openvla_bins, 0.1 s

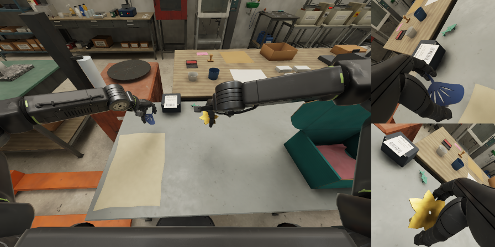R 99 -25 511, 0 65 76, 0 -76 65, 59, tips 12 0 105, 20 73 105, 5 70 105, -8 36 47, -18 35 43. L -176 -35 603, 0 64 77, -47 68 -56, 60, tips 13 -2 105, 20 -74 106, 5 -76 105, -9 -35 47, -18 -34 43. Base. Head 0 50. Camera 578, 0 -64 -77

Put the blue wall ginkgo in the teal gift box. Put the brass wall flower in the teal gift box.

128 128 128 128 128 128 139 128 128 128 128 128 128 128 128 128 128 128 128 128 128 128 134 128 120 128 123 122 143 128 128 128 128 128 128 128 128 128 128 128 128 128 128 128 128 128 128 128 128
